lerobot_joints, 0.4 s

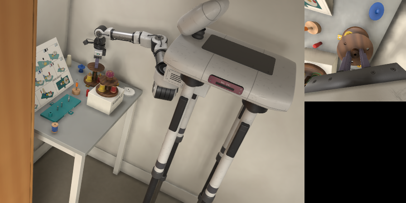R joints 67 100 -103 77 -77 80 -20, 765 -302 125, -1 0 -100, 47 -88 0, 25. Torso joints 672. Base. Camera -38 1296 1170, 20 -80 -57, -90 -38 23
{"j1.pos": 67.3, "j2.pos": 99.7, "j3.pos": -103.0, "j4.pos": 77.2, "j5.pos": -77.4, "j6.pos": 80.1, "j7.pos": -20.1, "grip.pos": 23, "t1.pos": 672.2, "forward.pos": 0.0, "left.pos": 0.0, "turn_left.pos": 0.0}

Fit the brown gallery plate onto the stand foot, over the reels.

{"j1.pos": 67.2, "j2.pos": 98.9, "j3.pos": -103.6, "j4.pos": 77.3, "j5.pos": -78.0, "j6.pos": 79.2, "j7.pos": -20.0, "grip.pos": 15, "t1.pos": 672.2, "forward.pos": 0.0, "left.pos": 0.0, "turn_left.pos": 0.0}
